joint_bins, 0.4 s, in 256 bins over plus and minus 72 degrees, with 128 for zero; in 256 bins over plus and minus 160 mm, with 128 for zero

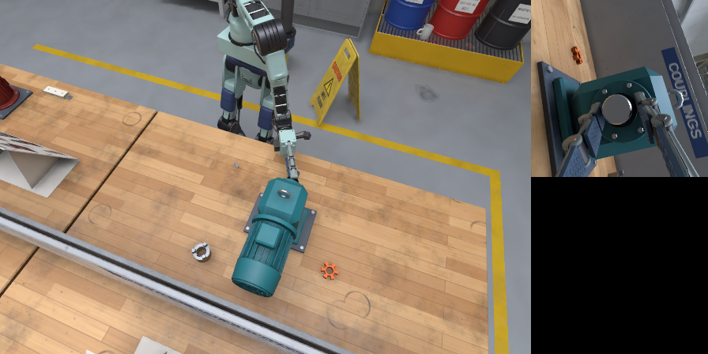R joints -47 74 9 107 12 -93 82, 468 492 125, 79 61 0, 0 0 100, 44. Torso joints 427. Base. Camera 979 696 1018, -44 -27 -86, -53 85 0

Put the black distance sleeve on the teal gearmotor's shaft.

128 128 128 128 128 128 128 105 128 128 128 128
